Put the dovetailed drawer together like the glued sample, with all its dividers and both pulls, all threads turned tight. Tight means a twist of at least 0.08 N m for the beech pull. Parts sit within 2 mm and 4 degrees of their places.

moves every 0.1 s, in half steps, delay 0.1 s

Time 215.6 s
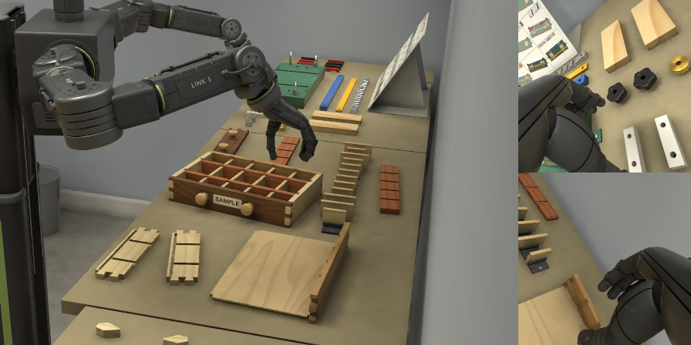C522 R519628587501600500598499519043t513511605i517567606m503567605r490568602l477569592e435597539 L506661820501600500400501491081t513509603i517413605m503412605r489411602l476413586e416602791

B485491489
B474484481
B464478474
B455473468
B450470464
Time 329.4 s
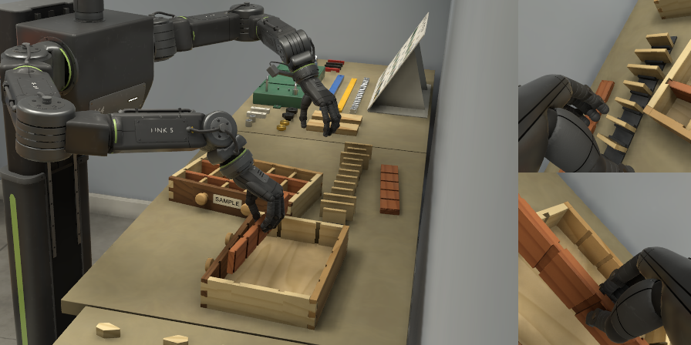C522 R509657571502600497599498484005t514529604i518547606m504546605r490544602l478542591e414606549 L539645678499600500429500571059t513497604i518425606m503425606r490425602l477423591e495600765

R494506502496486490500t498538477i497474486m500491496l502499499
R496504500
hold
hold
hold
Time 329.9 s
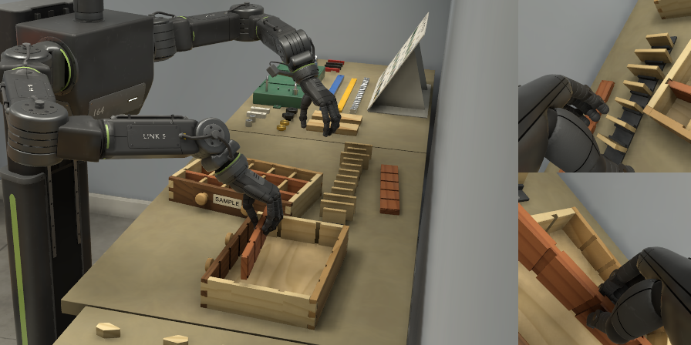C522 R508658571508600494599492493005t513528604i518547606m505546605r490544602l478544591e411608548 L539645678500600500429500571059t513497604i518425606m503425605r490425602l477423591e495600765

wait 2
R498498502500502500500l501499499
R498498502500504498500
R498498502500508498500
R498498502500512496500
R498498502500512496500
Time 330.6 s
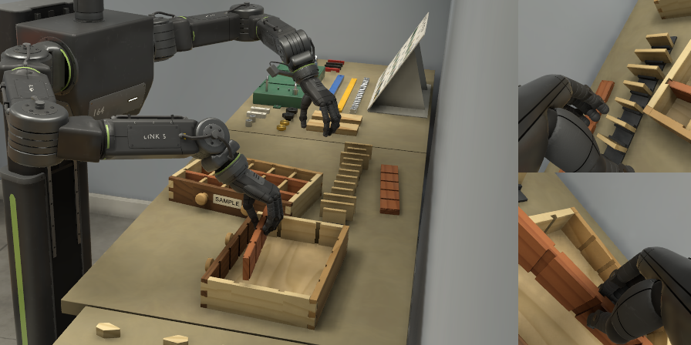C522 R508658571508599494599491491005t512528604i518547606m505546605r490545602l478545591e411608548 L539645678500600500429500571059t513497604i518425606m503425606r490425602l477423591e495600765

R498498502498510498500
hold
hold
R498498500500502500500
Rt500539477i497475486l500499499
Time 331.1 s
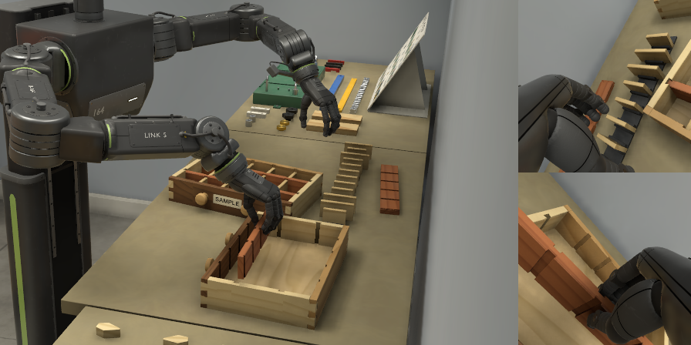C522 R508658571509599493598490485005t512528604i518547606m505546605r490545602l478545591e412609548 L539645678500600500429500571059t513497604i518425606m503425605r490425602l477423591e495600765

hold
hold
R498498500500502502500
R498498500500504504500
R500498500500506506500
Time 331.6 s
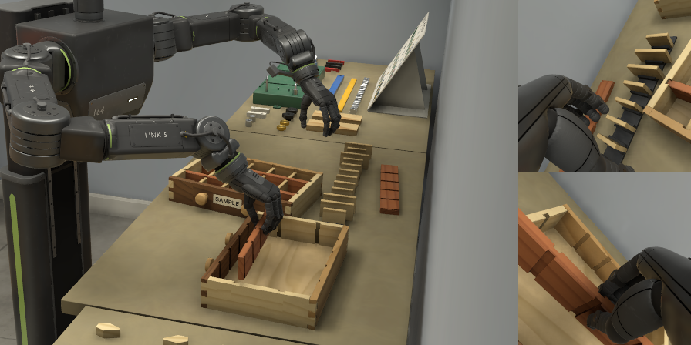C522 R508658571508599493598491484005t512528604i518546606m505546605r490545602l478545591e412609548 L539645678500600500429500571059t513497604i518425606m503425605r490425602l477423591e495600765

R500498500500508508500
hold
hold
hold
Rt501539477r501493497l501499500
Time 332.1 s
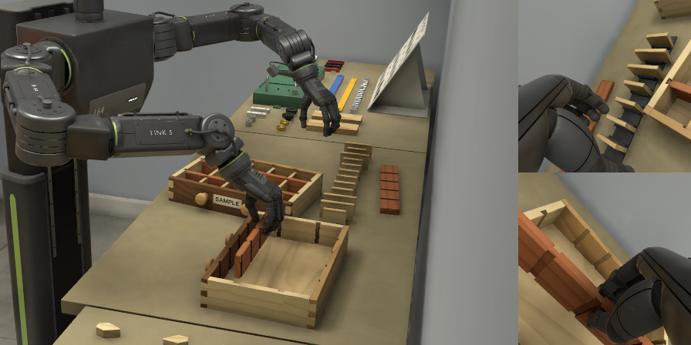C522 R509658571504600493598494480005t512528604i518546606m505546605r490545602l478545591e414608549 L539645678499600500429500571059t513497604i518425606m503425606r490425602l477423591e495600765

hold
hold
R498500500
R498502500500502500500
R498504500
R498506500
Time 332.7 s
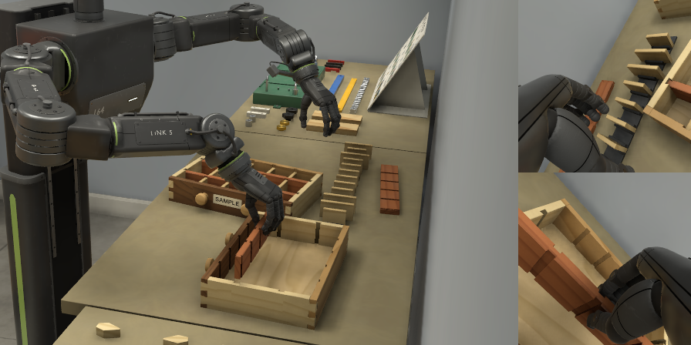C522 R509659571504600493598494480005t512528604i518546606m505546605r490545603l478545591e414608549 L539645678500600500429500571059t513497604i518425606m503425606r490425602l477423591e495600765

R498506500
R496506502
R498506502
hold
R498504500502500500500t502539477r501492496l500499500
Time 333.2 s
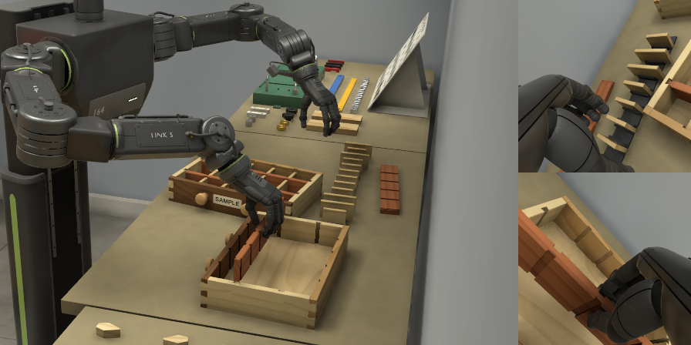C522 R509660571504600493598495479005t512528604i518546606m505546605r490545603l478545591e415609549 L539645678500600500429500571059t513497604i518425606m503425605r490425602l477423591e495600765

hold
R496502498
R496502500502500500500
R496500500l500498499
R496498500502502498500
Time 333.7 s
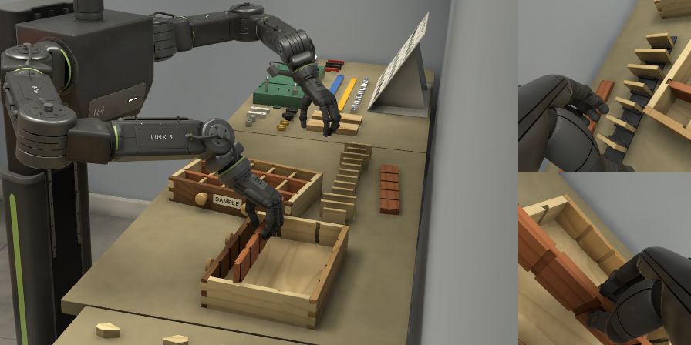C522 R509661571504600494598495479005t512528604i518546606m505546605r489545602l478545591e414609549 L539645678499600500429500571059t513497604i518425606m503425606r490425602l477423591e495600765

hold
R498498500500500500500
hold
hold
hold
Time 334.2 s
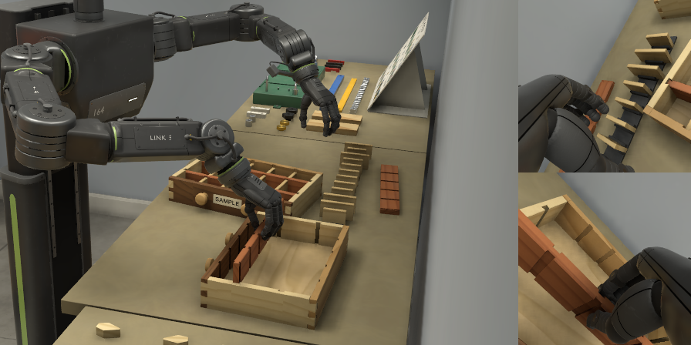C522 R509661571504600495598495479005t512528604i518546606m505546605r489545602l477545591e414610549 L539645678500600500429500571059t513497604i518425606m503425606r490425602l477423591e495600765

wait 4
R498498502
hold
hold
hold
R498504500t503539477r502491496l502498500
R498510500
R498522500
R498530500m499491495r500493496l500498499
